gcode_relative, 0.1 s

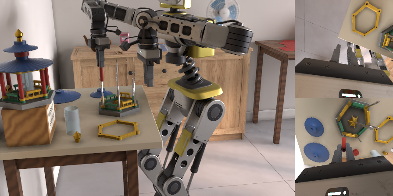R 359 -85 999, 0 0 -100, -9 100 0, 14. L 320 310 1014, 0 0 -100, -17 -98 0, 22. Base. Camera 825 1357 1358, -41 -85 -33, -90 44 -2

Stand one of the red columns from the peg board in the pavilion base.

T1 G91 G1 X-0.1 Y0.0 Z-2.7 A0.0 B0.0 C0.0 S0.0
